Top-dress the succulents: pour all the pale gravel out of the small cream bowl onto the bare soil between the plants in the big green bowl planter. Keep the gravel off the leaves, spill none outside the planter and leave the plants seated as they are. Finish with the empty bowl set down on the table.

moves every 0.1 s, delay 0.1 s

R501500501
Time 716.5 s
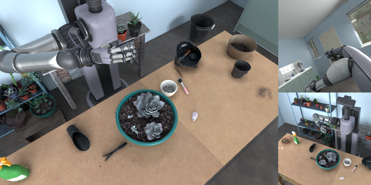C557 R487607365585503553550462422081t513490603i518589604m503590605r489590602e369637375

Rt500499500i500502500
Rt500493497i500508496m500505498r500502499
Rt500486493i500514492m500511494r500508496
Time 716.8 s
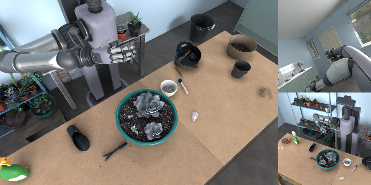C557 R487607365585503553550462422081t513488603i518590604m503591605r489590602e369637375

Rt499483489i500518487m500516489r500512493
Rt499486489i500515489m500515488r500517488
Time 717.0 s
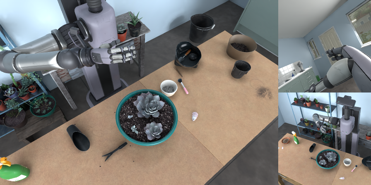C557 R487607365585503553550462422081t512477597i518601598m503600599r489597598e369637375

Rt500492492i500509492m500511491
Ri500504496r500509493
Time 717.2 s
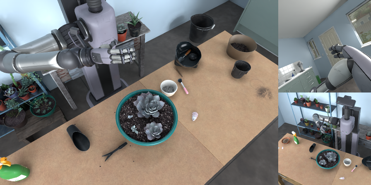C557 R487607365585503553550462422081t512470591i518608592m503609592r489607591e369637375

Ri500502498
R501499501
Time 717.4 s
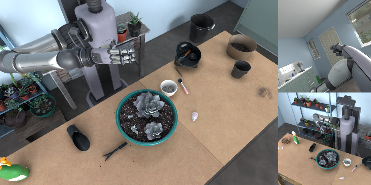C557 R487607365585503553550462422081t512469589i518610590m503611591r489611588e369637375

R501497501r500500499
R501492501e500493500
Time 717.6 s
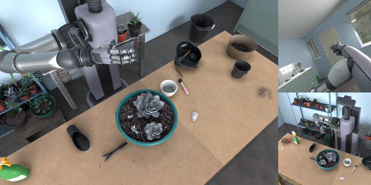C557 R487607365584503553550462422081t512469589i518610590m503611591r489611588e370637375

R501485501e500485500
R501476501e499477500
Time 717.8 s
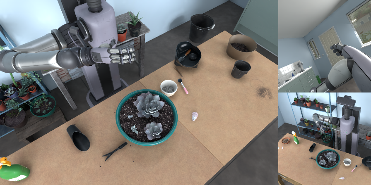C557 R487605365584503553550462422081t512469589i518610590m503611590r489611587e370635375

R501470501e499470501
R501465501e500467501
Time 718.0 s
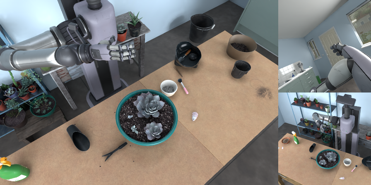C557 R487600365584503553550462422081t512469589i518610590m503611590r489611587e370630375

R501466501e500469501
R501471501e500473501
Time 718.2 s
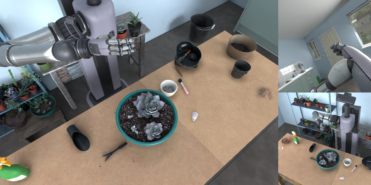C557 R487595365584503553550462422081t512469589i518610590m503611590r489611587e370625375

R501476501e500478500
R501478501e499479500
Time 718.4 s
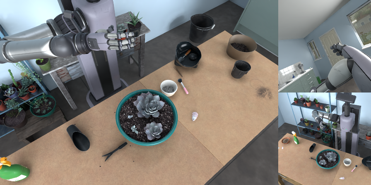C557 R487590365584503553550462422081t512469589i518610590m503611590r489611587e370621375

R501477501e499478500
R501475501e499476500
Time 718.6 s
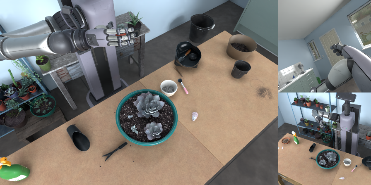C557 R487587365584503553550462422081t512469589i518610590m503611590r489611587e370617375

R501474501e499475500
R501473501e499474500
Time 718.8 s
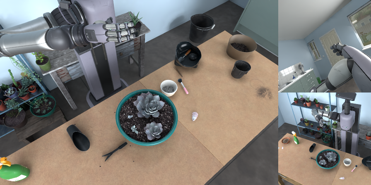C557 R487582365584503553550462422081t512469589i518610590m503611590r489611587e370613375

R501472501e500473500
R500474501e499474500
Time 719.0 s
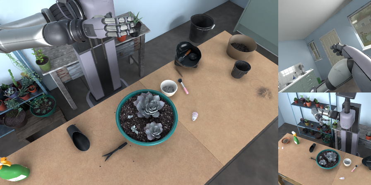C557 R487578365584503553550462422081t512469589i518610590m503611590r489611587e370609375

R501480501e499479500
R501488501
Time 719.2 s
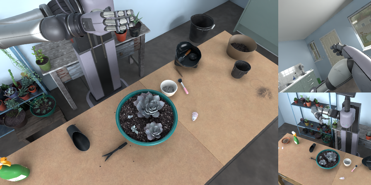C557 R487574365584503553550462423081t512469589i518610590m503611590r489611587e370605375

hold
hold
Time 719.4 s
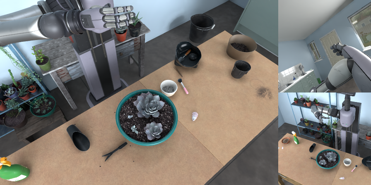C557 R487573366584503553550462422081t512469589i518610590m503611590r489611587e370603375

hold
R508512501501502501500
R516527502502505503500
